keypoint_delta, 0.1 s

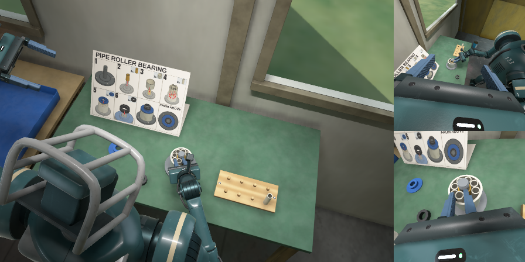R 12 1158 624, -18 56 81, 98 1 22, 20. L -375 699 650, 91 40 -9, -13 8 -99, 110. Base. Camera 1262, 6 83 55, 100 -7 0

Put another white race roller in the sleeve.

R500500500491500498510500503 L500500500 B500500500
